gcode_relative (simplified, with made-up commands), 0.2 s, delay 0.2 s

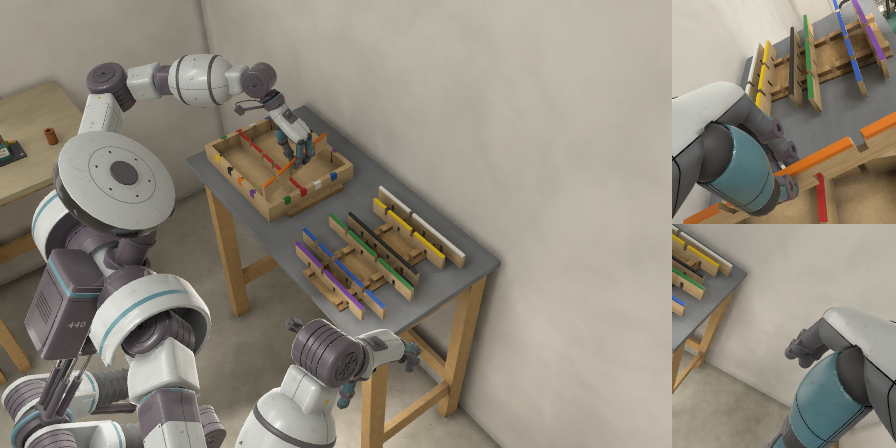R 377 -582 297, 0 0 -100, 100 0 0, 119, tips 21 -14 152, 30 130 154, 6 130 155. L 707 196 139, 2 1 -100, -36 93 0, 3, tips 22 -46 153, 36 -68 155, 10 -70 154. Base. Camera -40 -1067 1366, 40 57 -72, 81 -59 -2

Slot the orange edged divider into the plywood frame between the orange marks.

T2 G91 G1 X5.1 Y34.0 Z-6.9 A-0.2 B-0.4 C-6.6 S0.0
